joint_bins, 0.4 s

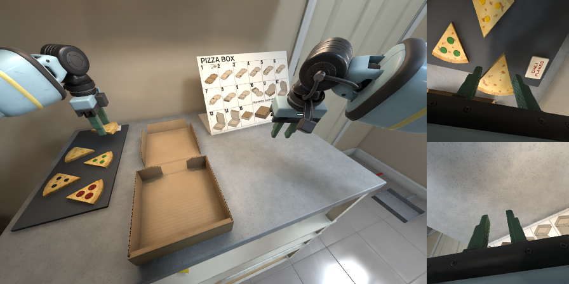R joints 132 37 -83 96 -96 92 -122, 593 -182 103, 31 1 -95, -1 100 1, 30. L joints 130 43 -84 58 88 -102 -53, 638 410 79, 1 2 -100, 93 37 2, 54. Torso joints 329. Base. Head 3 39. Camera 225 4 360, 78 4 -63, 5 -100 0

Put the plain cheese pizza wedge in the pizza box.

128 128 128 128 128 128 128 70 125 139 134 203 142 125 198 112 129 128 128 128 128 128
